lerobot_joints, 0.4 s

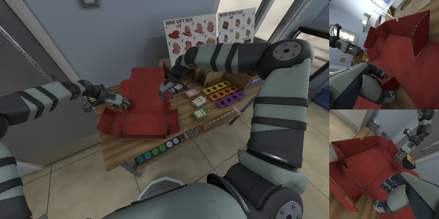R joints 133 30 41 92 33 -38 -92, 525 -158 935, -2 -21 -98, 26 94 -20, 34, tips 13 16 104, 18 62 105, 3 63 105, -10 63 102. L joints 117 24 37 75 5 -48 -117, 584 105 878, 26 -8 -96, 28 96 0, 39, tips 13 -16 104, 18 -63 105, 3 -73 105, -10 -63 102. Torso joints 641. Base. Camera 128 -21 1368, 59 -17 -79, -28 -96 0
{"right_j1.pos": 133.1, "right_j2.pos": 29.9, "right_j3.pos": 41.4, "right_j4.pos": 92.0, "right_j5.pos": 33.3, "right_j6.pos": -38.2, "right_j7.pos": -91.9, "right_grip.pos": 42, "right_thumb_x.pos": 12.9, "right_thumb_y.pos": 16.2, "right_thumb_z.pos": 104.2, "right_index_x.pos": 17.7, "right_index_y.pos": 62.2, "right_index_z.pos": 105.3, "right_middle_x.pos": 3.3, "right_middle_y.pos": 63.0, "right_middle_z.pos": 104.9, "right_ring_x.pos": -10.2, "right_ring_y.pos": 63.1, "right_ring_z.pos": 102.2, "left_j1.pos": 117.2, "left_j2.pos": 23.7, "left_j3.pos": 37.2, "left_j4.pos": 75.1, "left_j5.pos": 5.1, "left_j6.pos": -47.6, "left_j7.pos": -117.1, "left_grip.pos": 49, "left_thumb_x.pos": 13.0, "left_thumb_y.pos": -15.9, "left_thumb_z.pos": 104.4, "left_index_x.pos": 17.8, "left_index_y.pos": -62.7, "left_index_z.pos": 105.2, "left_middle_x.pos": 3.5, "left_middle_y.pos": -72.6, "left_middle_z.pos": 105.4, "left_ring_x.pos": -10.1, "left_ring_y.pos": -62.6, "left_ring_z.pos": 101.9, "t1.pos": 641.4, "forward.pos": 0.0, "left.pos": 0.0, "turn_left.pos": 0.0}

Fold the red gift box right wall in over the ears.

{"right_j1.pos": 133.1, "right_j2.pos": 28.2, "right_j3.pos": 41.0, "right_j4.pos": 91.4, "right_j5.pos": 34.3, "right_j6.pos": -38.2, "right_j7.pos": -91.0, "right_grip.pos": 42, "right_thumb_x.pos": 12.3, "right_thumb_y.pos": 15.7, "right_thumb_z.pos": 103.8, "right_index_x.pos": 17.4, "right_index_y.pos": 62.1, "right_index_z.pos": 105.0, "right_middle_x.pos": 3.3, "right_middle_y.pos": 63.0, "right_middle_z.pos": 104.9, "right_ring_x.pos": -10.3, "right_ring_y.pos": 62.9, "right_ring_z.pos": 102.2, "left_j1.pos": 115.0, "left_j2.pos": 21.4, "left_j3.pos": 37.9, "left_j4.pos": 69.8, "left_j5.pos": 4.5, "left_j6.pos": -49.6, "left_j7.pos": -116.5, "left_grip.pos": 46, "left_thumb_x.pos": 12.8, "left_thumb_y.pos": -15.8, "left_thumb_z.pos": 104.4, "left_index_x.pos": 18.0, "left_index_y.pos": -62.6, "left_index_z.pos": 105.8, "left_middle_x.pos": 3.5, "left_middle_y.pos": -67.4, "left_middle_z.pos": 105.4, "left_ring_x.pos": -10.1, "left_ring_y.pos": -62.8, "left_ring_z.pos": 102.0, "t1.pos": 641.4, "forward.pos": -0.1, "left.pos": 0.0, "turn_left.pos": 0.0}
